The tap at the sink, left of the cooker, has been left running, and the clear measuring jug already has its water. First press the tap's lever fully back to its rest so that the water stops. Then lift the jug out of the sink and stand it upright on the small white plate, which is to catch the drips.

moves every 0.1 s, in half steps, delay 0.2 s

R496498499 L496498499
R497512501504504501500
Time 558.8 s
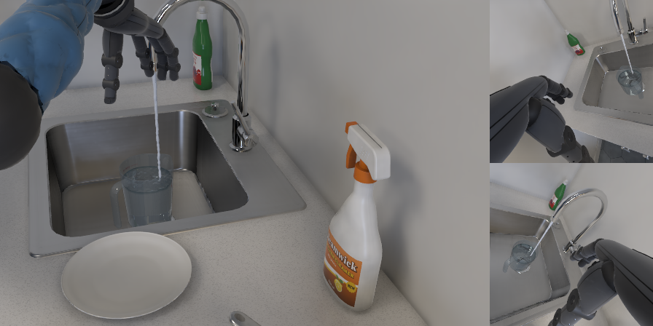C530 R459580450500600500544500590096t517487622i529606624m506607625r482607621e446548352 L370572481500600500456500410096t517513622i529394623m506393625r482393621e296522505

R500536506508510501500
R503562516513516500500
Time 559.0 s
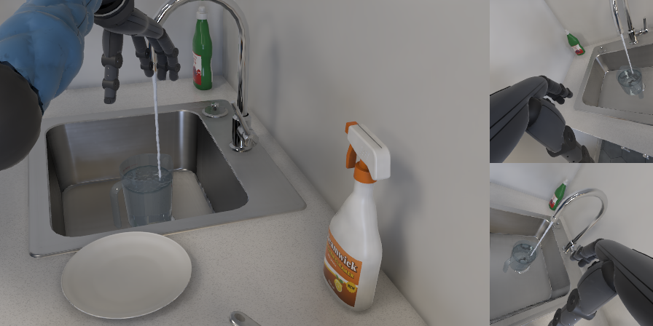C530 R459581450500600500544500590096t517487622i529606623m506607625r482607621e446548352 L370572481500600500456500410096t517513622i529394623m506393625r482393621e296522505

R506584525518520502500
R508592534520522502500
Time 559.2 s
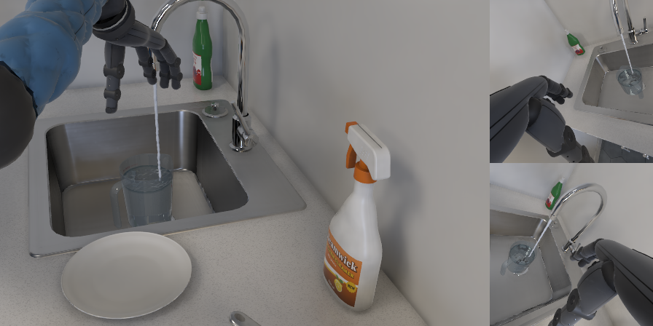C530 R459586452499600504549497587096t517487622i529606623m506607625r482607621e445548351 L370572481500600500456500410096t517513622i529394623m506393625r482393621e296522505

R508590540522524503500
R510582552524526504500
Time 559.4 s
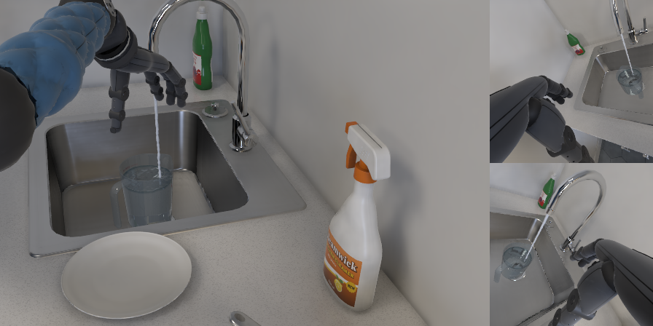C530 R461597455499599511556491583096t517487622i529606623m506607625r482607621e445548351 L370572481500600500456500410096t517513622i529394623m506393625r482393621e296522505

R513572563524526504500
R517558575523526501500
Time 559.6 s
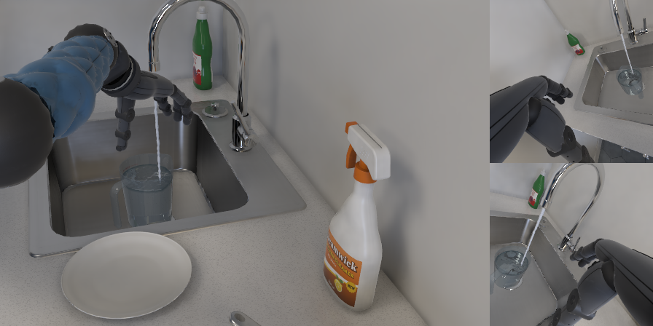C530 R462607461499598519563486576096t517487622i529606623m506607625r482607621e448552353 L370572481500600500456500410096t517513622i529394623m506393625r482393621e296522505

R520540587521526501500
R522524592520526502500
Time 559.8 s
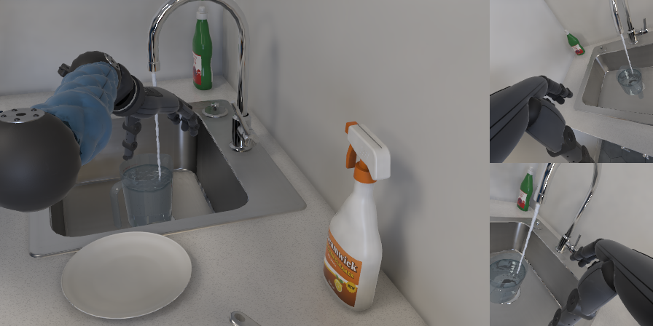C530 R464614468499596528570481568096t517487622i529606623m506607625r482607621e451562358 L370572481500600500456500410096t517513622i529394623m506393625r482393621e296522505

R525514597520524502500
R531508590516520501500
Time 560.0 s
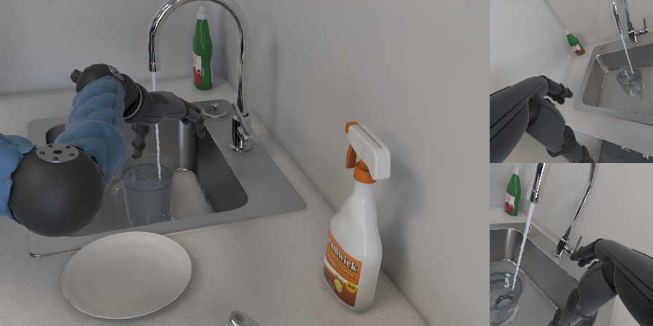C530 R466618479501594535577476560096t517487622i529606623m506607625r482607621e454575366 L370572481500600500456500410096t517513622i529394623m506393625r482393621e296522505

R544506578513514500500
R554502560509508499500
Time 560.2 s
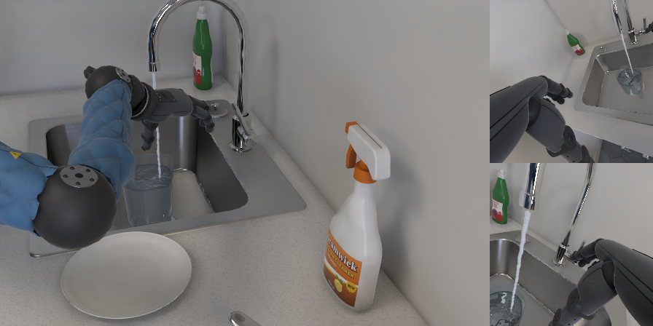C530 R470620490503591542582474551096t517487622i529606623m506607625r482607621e454587376 L370572481500600500456500410096t517513622i529394623m506393625r482393621e296522505

R556496540
R557492525
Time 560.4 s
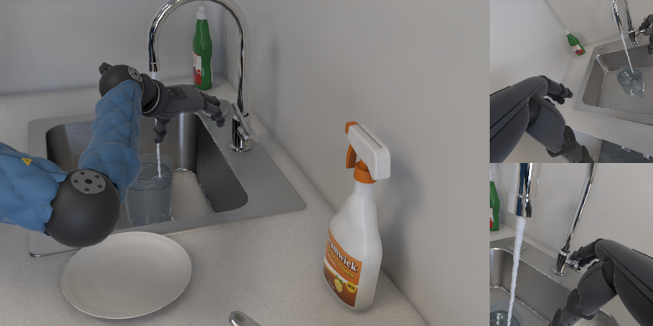C530 R475621498505589545584472547096t517487622i529606623m506607625r482607621e453594384 L370572481500600500456500410096t517513622i529394623m506393625r482393621e296522505

R554488520
R547490516
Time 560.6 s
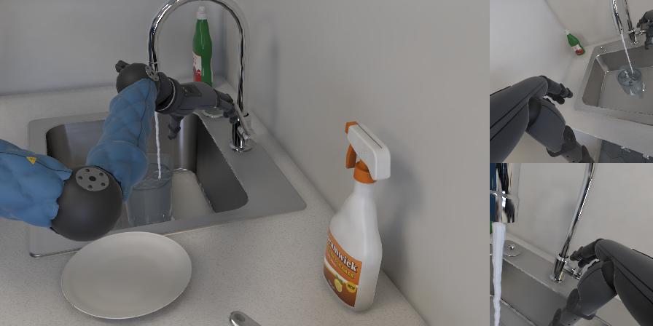C530 R481621502505589545584472546096t517487622i529606623m506605625r482607621e452595389 L370572481500600500456500410096t517513622i529394623m506393625r482393621e296522505

R538494513500502500500m500505499
R525496506m500506499
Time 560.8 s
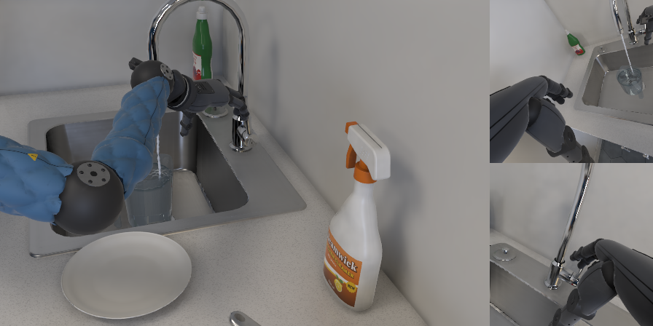C530 R487620504506589546584471546096t517487622i529606623m506603625r482607621e452595392 L370571481500600500456500410096t517513622i529394623m506393625r482393621e296522505

Rm500509498
Rm500513497
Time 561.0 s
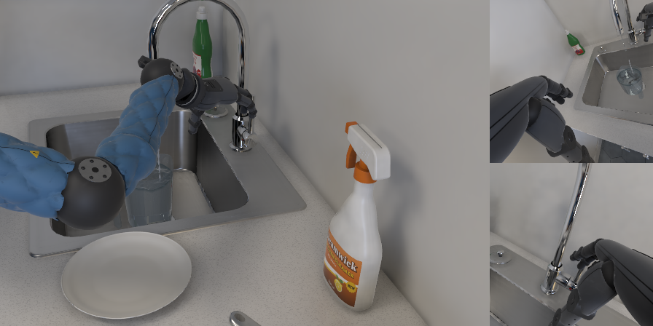C530 R490619505506589546584471546096t517487622i529606623m506599626r482607621e452595395 L370571481500600500456500410096t517513622i529394623m506393625r482393621e296522505

R509500499m500515497
Rm500516496
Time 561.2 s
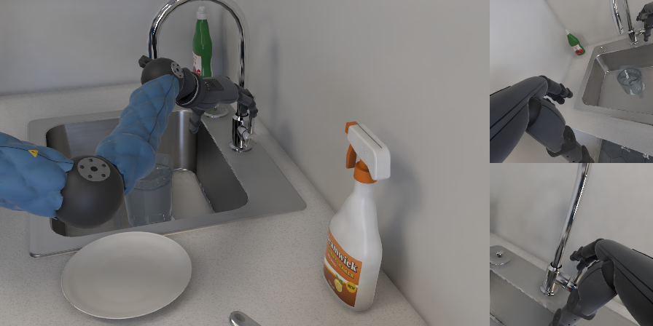C530 R490619505506589546584470546096t517487622i529606623m506598626r482607621e452595395 L370571481500600500456500410096t517513622i529394623m506393625r482393621e296522505

R498504493497504503500m500518496
R478512484494506504500m500519495
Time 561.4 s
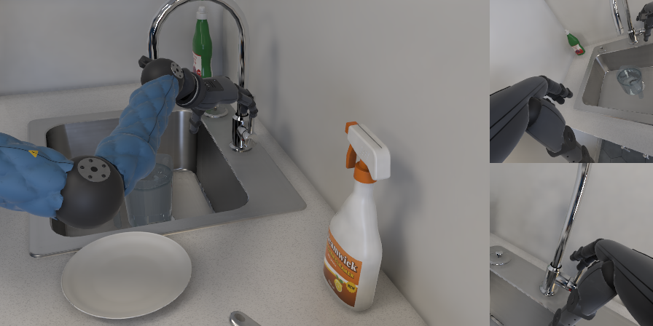C530 R490619505507589546584470545096t517487622i529606623m506598626r482607621e452595395 L370571481500600500456500410096t517513622i529394623m506393625r482393621e296522505

R452520472489512507500m500516495
R425526465486516510500m500507498
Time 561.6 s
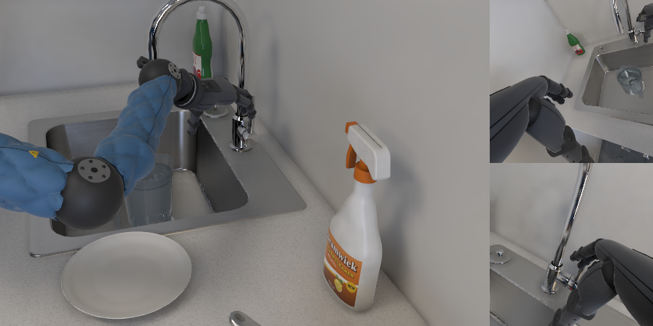C530 R489621505507589545585471544096t517487622i529606623m506607625r482607621e452596395 L370572481500600500456500410096t517513622i529394623m506393625r482393621e296522505

R409532468482518509500m500494502
R406538478480522510500m500490503
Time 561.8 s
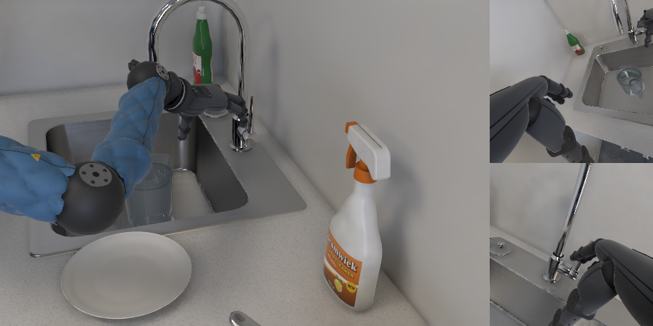C530 R483624501506591541588475541096t517487622i529606623m506617621r482607621e452596393 L371572481500600500456500410096t517513622i529394623m506393625r482393621e296522505

R415544495477524511500m500491503
R428544514477524513500m500495501
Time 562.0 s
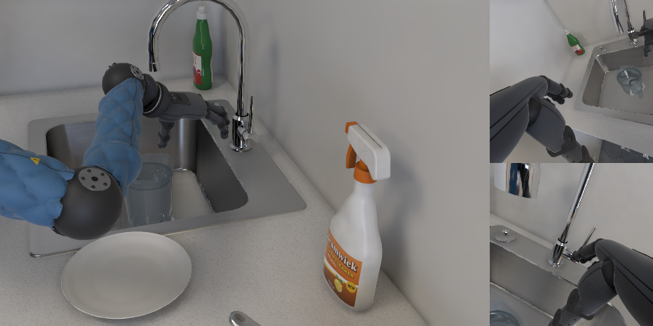C530 R473628498506594534591481536096t517487622i529606623m506614623r482607621e451598393 L370571481500600500456500410096t517513622i529394623m506393625r482393621e296522505

R439542532477526513500e475512595
R446540543477526511500e474492603
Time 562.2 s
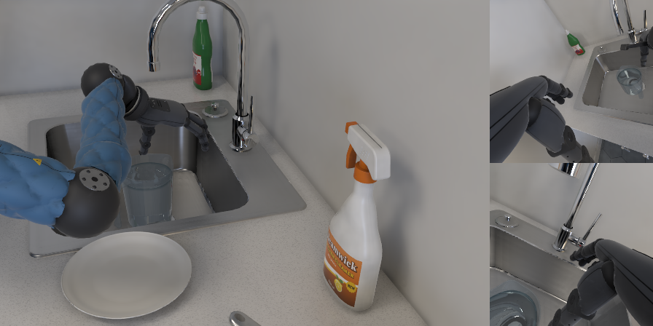C530 R465633498505596526595488528096t517487622i529606623m506608624r482607621e449601398 L370571481500600500456500410096t517513622i529394623m506393625r482393621e296522505

R453538548477524511500e469484606
R454538550477524511500e463480606
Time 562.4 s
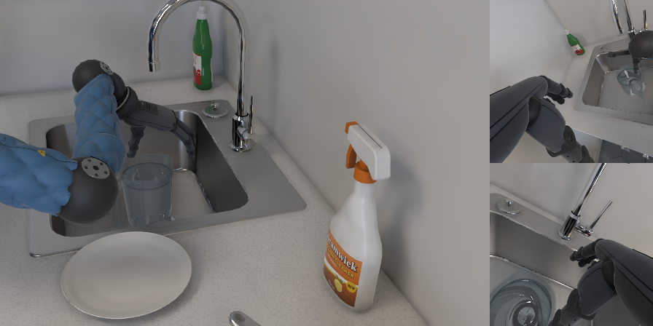C530 R459638502502598517598495519096t517487622i529606623m506607624r482607621e446603408 L370572481500600500456500410096t517513622i529394623m506393625r482393621e296522505

R463532543480520508500e462480591
R473522531487514506500e469480568
